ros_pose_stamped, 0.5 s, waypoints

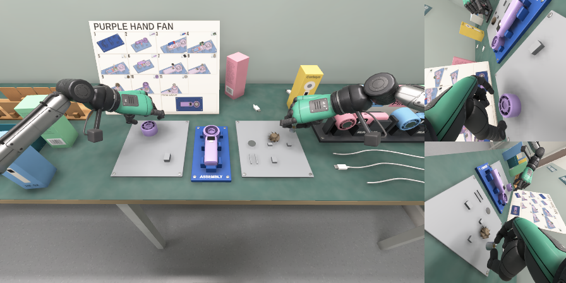R 569 -245 53, 45 3 -89, 0 100 3, 4, tips 17 32 107, 18 59 109, 7 44 66, -9 40 58, -21 40 53. L 608 210 44, 45 8 -89, -25 97 -3, 41, tips 15 -9 117, 15 -85 118, 7 -43 74, -10 -40 66, -22 -39 59. Base. Head 0 39. Camera 156 0 450, 66 0 -75, 0 -100 0
right_pose: {position: {x: 0.5692, y: -0.2449, z: 0.0528}, orientation: {x: 0.005, y: 0.973, z: 0.016, w: 0.230}}
right_gripper: {position: 0.0039}
right_thumb: {thumb_x: 0.0173, thumb_y: 0.0324, thumb_z: 0.1070}
right_index: {index_x: 0.0180, index_y: 0.0590, index_z: 0.1087}
right_middle: {middle_x: 0.0067, middle_y: 0.0436, middle_z: 0.0659}
right_ring: {ring_x: -0.0094, ring_y: 0.0401, ring_z: 0.0580}
right_little: {little_x: -0.0211, little_y: 0.0396, little_z: 0.0529}
left_pose: {position: {x: 0.6079, y: 0.2097, z: 0.0439}, orientation: {x: -0.125, y: 0.964, z: 0.013, w: 0.236}}
left_gripper: {position: 0.0407}
left_thumb: {thumb_x: 0.0150, thumb_y: -0.0086, thumb_z: 0.1172}
left_index: {index_x: 0.0148, index_y: -0.0852, index_z: 0.1179}
left_middle: {middle_x: 0.0065, middle_y: -0.0434, middle_z: 0.0741}
left_ring: {ring_x: -0.0102, ring_y: -0.0405, ring_z: 0.0660}
left_little: {little_x: -0.0217, little_y: -0.0394, little_z: 0.0591}
base: {forward: 0.0000, left: 0.0000, turn_left: 0.000}
head: {pan: 0.001, tilt: 0.680}

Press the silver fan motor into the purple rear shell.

right_pose: {position: {x: 0.5724, y: -0.1228, z: 0.0673}, orientation: {x: 0.003, y: 0.973, z: 0.016, w: 0.228}}
right_gripper: {position: 0.0000}
right_thumb: {thumb_x: 0.0190, thumb_y: 0.0443, thumb_z: 0.1001}
right_index: {index_x: 0.0202, index_y: 0.0474, index_z: 0.1021}
right_middle: {middle_x: 0.0067, middle_y: 0.0446, middle_z: 0.0624}
right_ring: {ring_x: -0.0104, ring_y: 0.0410, ring_z: 0.0570}
right_little: {little_x: -0.0212, little_y: 0.0408, little_z: 0.0514}
left_pose: {position: {x: 0.6080, y: 0.2099, z: 0.0439}, orientation: {x: -0.125, y: 0.964, z: 0.013, w: 0.236}}
left_gripper: {position: 0.0413}
left_thumb: {thumb_x: 0.0152, thumb_y: -0.0079, thumb_z: 0.1174}
left_index: {index_x: 0.0151, index_y: -0.0857, index_z: 0.1179}
left_middle: {middle_x: 0.0065, middle_y: -0.0434, middle_z: 0.0742}
left_ring: {ring_x: -0.0102, ring_y: -0.0405, ring_z: 0.0662}
left_little: {little_x: -0.0214, little_y: -0.0394, little_z: 0.0591}
base: {forward: 0.0000, left: -0.0001, turn_left: 0.000}
